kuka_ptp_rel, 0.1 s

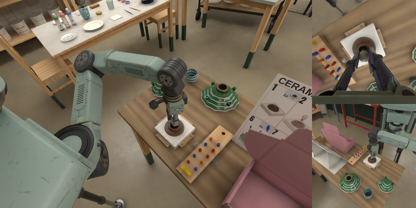R joints -42 103 68 129 66 98 134, 530 -144 95, 0 0 -100, 71 71 0, 23. Torso joints 563. Base. Camera 217 -320 650, 49 40 -78, 51 -85 -11

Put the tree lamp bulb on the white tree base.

PTP_REL {A1 0.14, A2 -0.27, A3 -0.22, A4 0.17, A5 0.16, A6 0.29, A7 2.00}
GRIP(38.3)
